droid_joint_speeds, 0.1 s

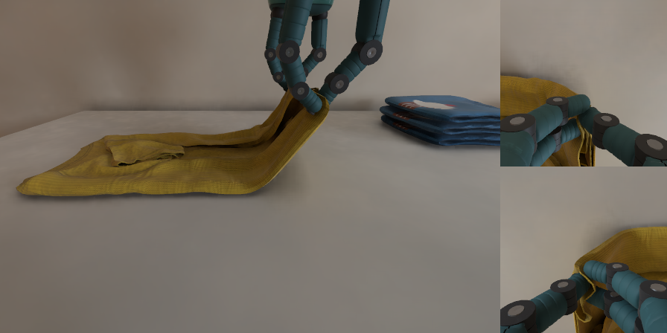R joints 103 51 -58 122 92 -101 3, 404 -72 912, 5 0 -100, 0 100 0, 0, tips 0 -3 146, 12 8 147, -12 7 147. L joints 125 26 -84 69 -81 86 -21, 551 -69 912, 7 1 -100, 0 -100 -1, 0, tips 0 5 145, 12 -3 147, -12 -8 146. Torso joints 393. Base. Head 0 29. Camera 188 0 945, 88 0 -48, 0 -100 0

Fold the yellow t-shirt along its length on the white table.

[0.29, -0.15, -0.20, -0.16, 0.14, 0.07, 0.08, 1.00, 0.000, 0.000, 0.000, 0.000, 0.000, 0.000, 0.000, 0.000, 0.000, 0.00, 0.19, 0.03, 0.14, 0.04, 0.05, -0.04, 1.00, 0.000, 0.000, 0.000, 0.000, 0.000, 0.000, 0.000, 0.000, 0.000, 0.014, 0.000, 0.000, 0.00, 0.00, 0.00]
